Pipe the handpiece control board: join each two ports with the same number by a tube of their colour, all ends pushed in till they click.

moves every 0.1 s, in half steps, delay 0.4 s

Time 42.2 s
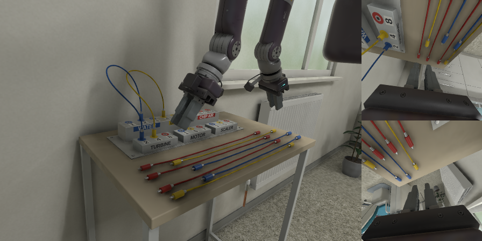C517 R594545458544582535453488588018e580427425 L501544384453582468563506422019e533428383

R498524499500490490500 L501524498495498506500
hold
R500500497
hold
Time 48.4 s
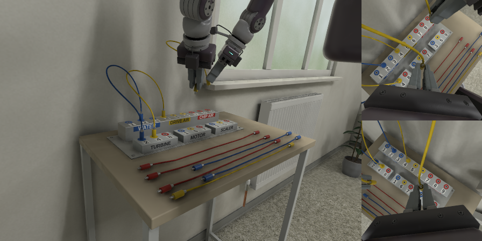C517 R523523453449585513509491599011e579414421 L513524423511585551594508466012e520411370

R489570507500498510500 L497580503507504495500
R498554499 L501562498
R503536497 L503542497
R503518497 L504520495500500500500
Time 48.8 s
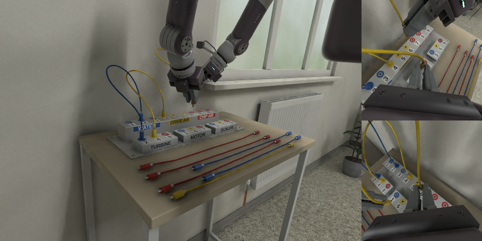C517 R507535459432574502502500600011e575435429 L511538433528573562591501458012e511431375

L503506497
hold
hold
hold
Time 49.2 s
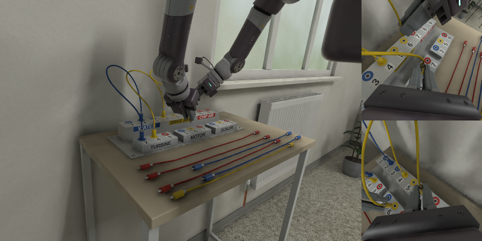C517 R506547460429571501501500600011e574449431 L511552434531571564590500456012e508447376

hold
hold
hold
L503500497
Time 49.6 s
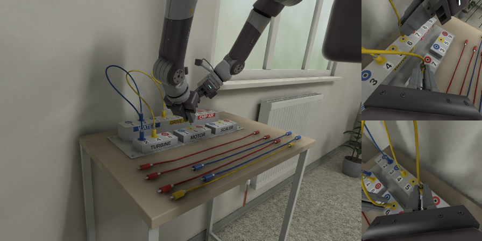C517 R506548460429571501501500600011e574449431 L511552434531571564590500456012e508447376

R501506498497500500500 L503508497503500503500
R500514500 L504516495503500505500
R502516501 L503518497
R503512500 L503514497
R504516495498500499500 L501508498
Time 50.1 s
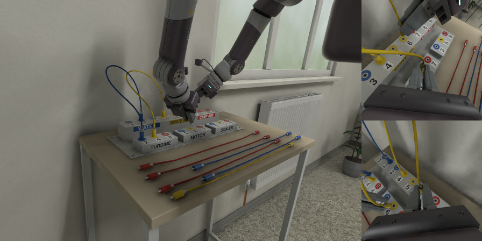C517 R506548460429571501501500600011e574450431 L511553434531571564590500456012e508448376

R507522495498500496500 L500504500
R509534492499500492500 L499504502
R513546490497500487500 L499506502
R513544490
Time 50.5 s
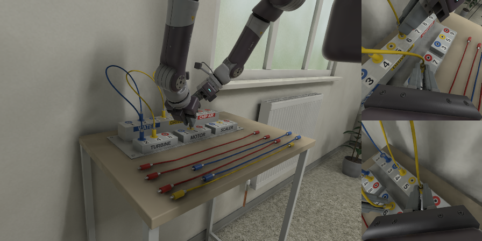C517 R506551460429570500501501600011e575453431 L511556433529570565590503456012e508450376

R509534492496500492500
R505520494498500496500 L501512498494500501500
R501504498500502500500 L503520493
R499502502 L506530489492500501500
